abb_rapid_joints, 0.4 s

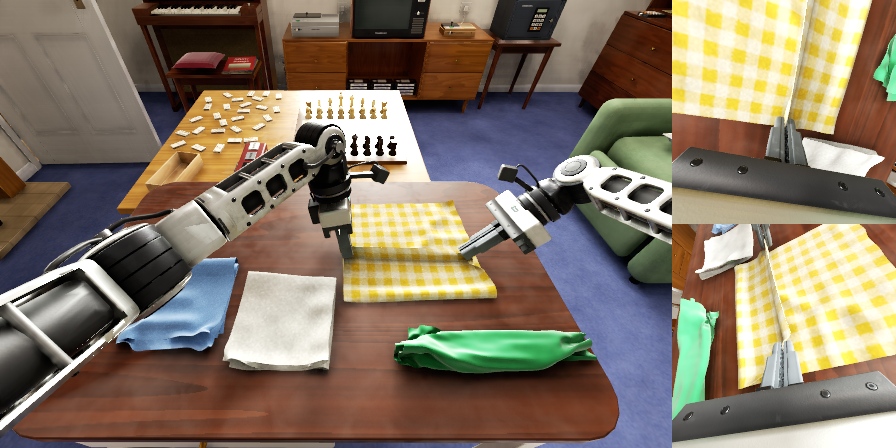R joints 64 47 -81 58 128 -78 -88, 489 -249 828, -14 71 -69, 98 0 -19, 2. L joints 59 1 -55 57 -118 97 136, 489 -20 831, -20 -21 -96, -98 0 20, 2. Torso joints 402. Base. Head 0 46. Camera 121 0 1276, 70 0 -72, 0 -100 0
T_ROB_R: MoveAbsJ [64.2,47.3,-81.2,57.9,128.0,-77.9,-87.8], vmax, fine, tool0;
T_ROB_R: g_MoveTo 2.2;
T_ROB_L: MoveAbsJ [58.6,0.8,-55.0,57.0,-118.1,96.6,136.3], vmax, fine, tool0;
T_ROB_L: g_MoveTo 1.8;
Set_torso [401.8];
Set_base [0.0,0.0,0.0];
Set_head [0.0,45.7];

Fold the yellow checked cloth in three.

T_ROB_R: MoveAbsJ [64.7,45.2,-82.2,54.0,128.8,-79.3,-88.9], vmax, fine, tool0;
T_ROB_R: g_MoveTo 4.1;
T_ROB_L: MoveAbsJ [59.2,-0.2,-55.0,53.6,-117.8,96.1,134.7], vmax, fine, tool0;
T_ROB_L: g_MoveTo 3.9;
Set_base [-0.1,0.0,0.0];
